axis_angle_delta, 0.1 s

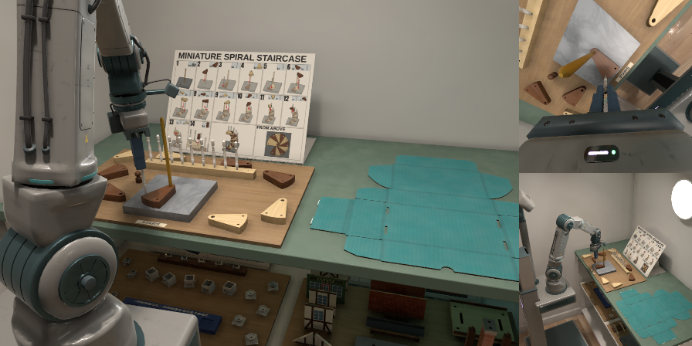R 446 94 128, 1 0 -100, -79 -61 0, 6. Camera -319 -362 511, 87 22 -44, 23 -97 -3

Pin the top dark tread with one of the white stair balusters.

position: 0.0 0.0 -0.5; gripper: 0.6
